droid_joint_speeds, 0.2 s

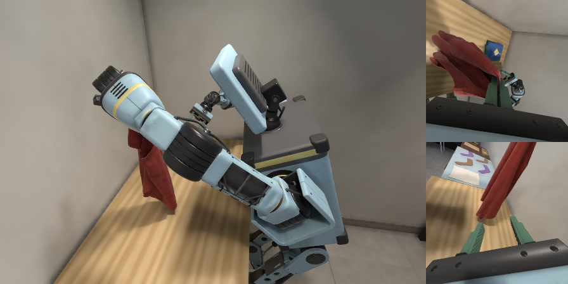R joints 89 86 -58 125 -48 41 -83, 440 -244 1115, 37 83 -41, 81 -8 58, 55. L joints 159 19 -118 63 -13 72 36, 548 22 1317, 2 -71 -70, 1 -70 71, 3. Torso joints 432. Base. Camera 201 704 1650, 12 -84 -54, -99 -14 1

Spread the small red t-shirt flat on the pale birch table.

[0.00, 0.00, 0.00, 0.00, 0.00, 0.00, 0.00, 0.50, 0.00, 0.00, 0.00, 0.00, 0.00, 0.00, 0.00, 1.00, 0.000, 0.000, 0.000, 0.00]
